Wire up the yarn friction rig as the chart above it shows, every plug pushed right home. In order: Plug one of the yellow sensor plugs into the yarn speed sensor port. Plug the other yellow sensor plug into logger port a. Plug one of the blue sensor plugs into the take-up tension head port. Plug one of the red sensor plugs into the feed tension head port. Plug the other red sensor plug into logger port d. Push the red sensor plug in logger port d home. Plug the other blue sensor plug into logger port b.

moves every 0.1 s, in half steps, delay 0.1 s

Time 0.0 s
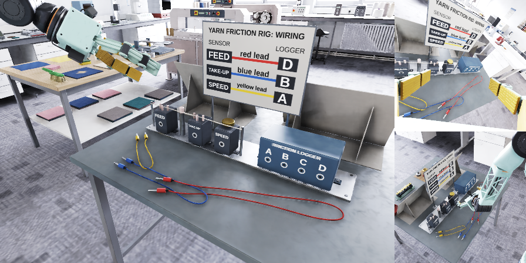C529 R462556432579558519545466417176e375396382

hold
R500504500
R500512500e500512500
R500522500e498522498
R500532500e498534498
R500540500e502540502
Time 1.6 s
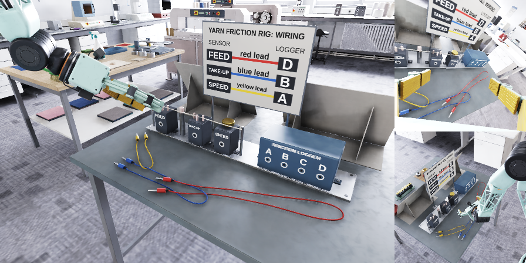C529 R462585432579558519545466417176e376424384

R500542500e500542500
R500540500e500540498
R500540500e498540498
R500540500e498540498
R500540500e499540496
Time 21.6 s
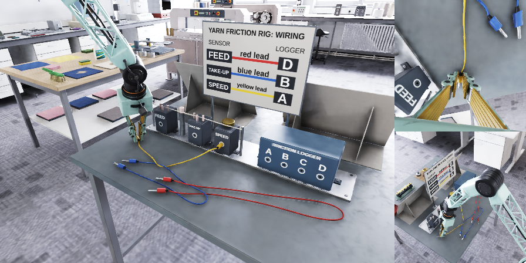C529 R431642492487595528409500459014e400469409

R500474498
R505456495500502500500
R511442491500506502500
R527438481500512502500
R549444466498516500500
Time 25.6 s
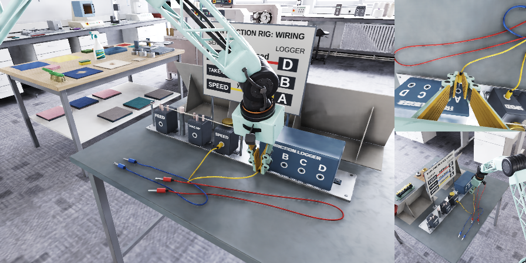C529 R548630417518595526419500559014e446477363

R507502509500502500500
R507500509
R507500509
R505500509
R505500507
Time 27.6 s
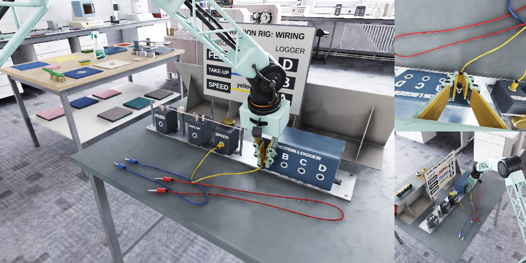C529 R555630426518595525420499559014e449483368

R510502515
R510500515
hold
hold
R507502507
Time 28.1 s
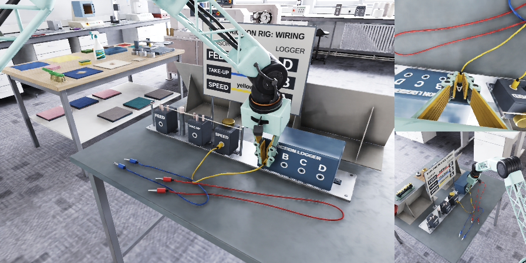C529 R555630427517595524420499559014e450483369

R505502505
R504502503
R502502500
hold
R500502502
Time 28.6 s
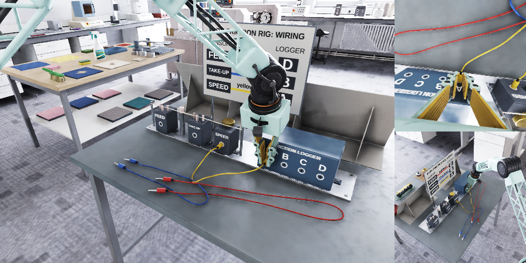C529 R555630427518595526420499559014e450483369

hold
hold
R502502502500500500514
hold
hold
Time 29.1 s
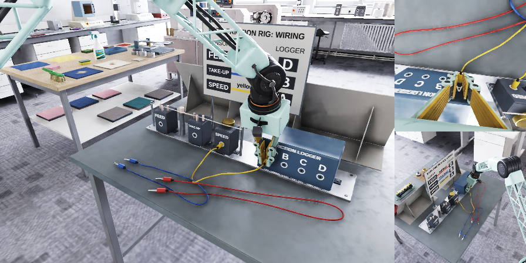C529 R555630427518595525420500559024e450483369

hold
hold
hold
R495480493
R490460487500496500500
R481446473500488500500
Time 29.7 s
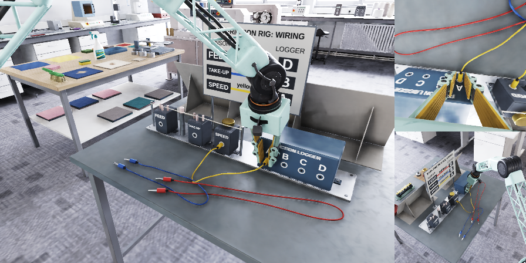C529 R554626426519595526419500559028e447480367

R472450466500478502500
R458460468500470502500
R442474478500464502500
R434490495500462502500
R426498510499462504500
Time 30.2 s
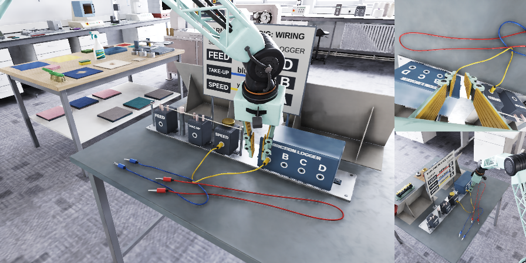C529 R542617419512595530406501534028e440471360

R423502520497462504500
R422504524497460504500
R418502525499460504500
R420504526499462504500
R420504526499462504500
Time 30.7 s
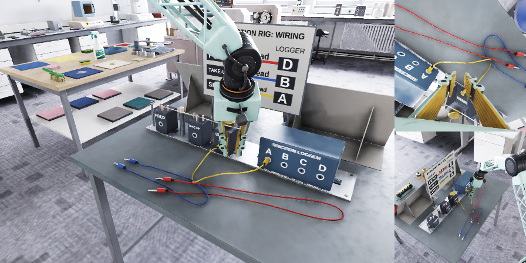C529 R520617425501595531400501499028e432466363

R420506526499460504500
R420504526499460504500
R420504528499462504500
R420504526499462504500
R420504526499460504500
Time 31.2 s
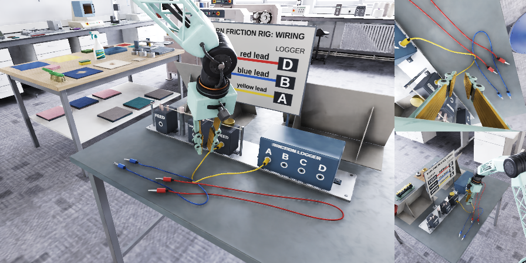C529 R499618432490595529407501464028e426463367

R422504526500460502500
R420504526500462502500
R420504526499462504500
R420504526499462504500
R422504526499462504500
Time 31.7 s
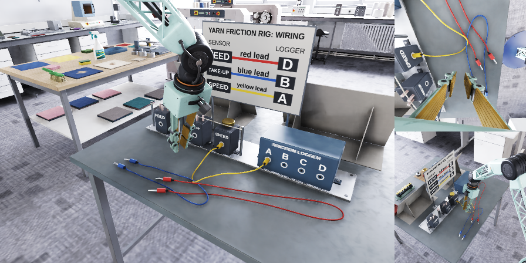C529 R477619439481596523425501433028e418460373

R420504526499460504500
R420506526500460502500
R422506524500462502500
R424508524500464502500
R428516523499464504500
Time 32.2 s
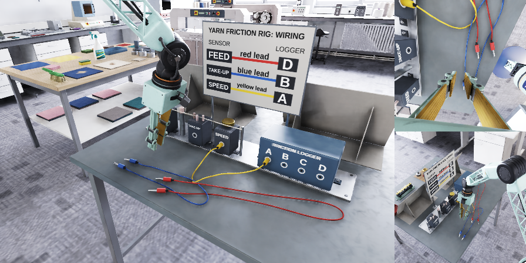C529 R456621445474596514454500411028e410458380

R433518521499466504500
R443518519500472502500
R452516514500476502500
R460516511502480502500
R468514510502484502500
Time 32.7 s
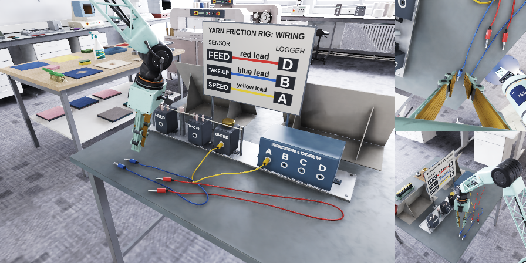C529 R441626450471596506478500402028e406460388

R475508509500488502500
R487504504500492502500
hold
hold
hold
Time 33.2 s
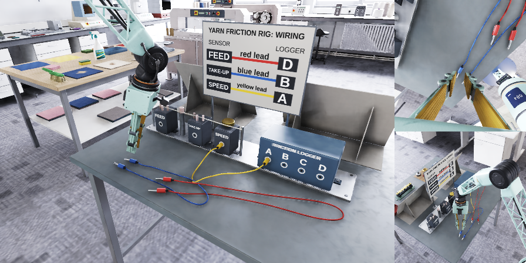C529 R438627451470595504485500401028e405460390

R500506500500506500500
R500512500500514500500
R498518498500518500500
R499522496500520500500
R499524496500522500500
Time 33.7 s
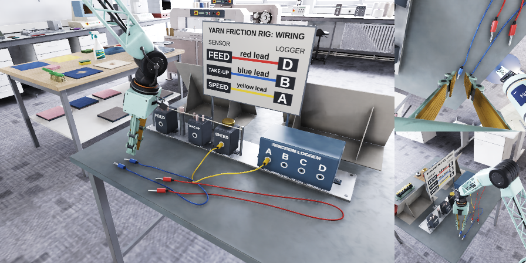C529 R437630450471595508473499404028e406461390

R500526498502522498500
R498530498502520498500
R498532498500516500500
R500530498500508500500
R500526500
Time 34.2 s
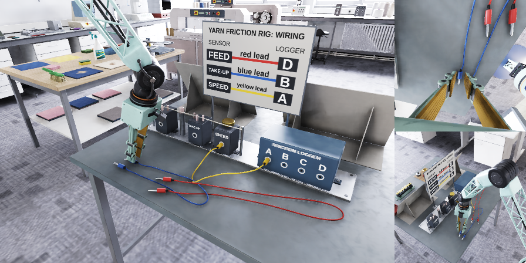C529 R437639450472595512458500409028e410463391

R500520500
R500516500
hold
hold
hold
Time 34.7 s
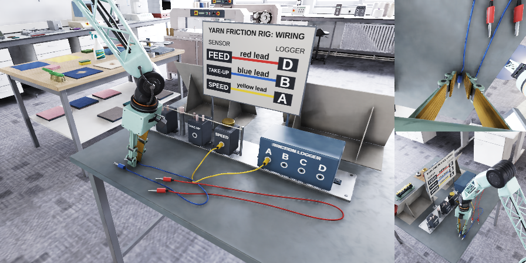C529 R437642450472595513458500409028e411465392

R500500500500502500472
hold
R500500500500500500500
hold
R500498500
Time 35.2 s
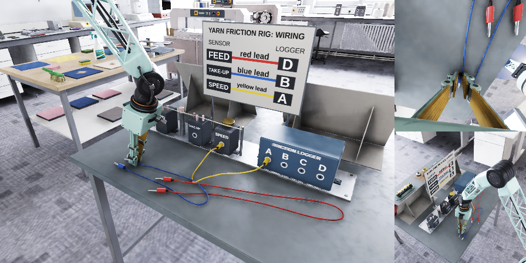C529 R437642450473595513457500410013e411465392

R500482500500502500500
R502466500500506500500
R506458501500514500500
R510460503500522500500
R514464502500530500500
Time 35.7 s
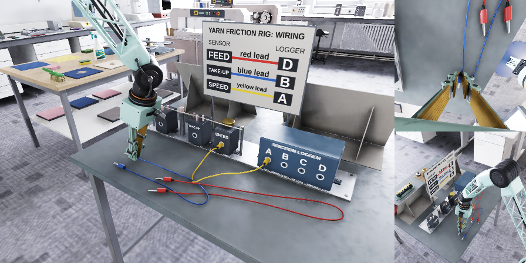C529 R438634450474595516448500414013e407460387

R520470503500534500500
R526476501500536502500
R530482502500536502500
R532486502500536500500
R532486504500538498500
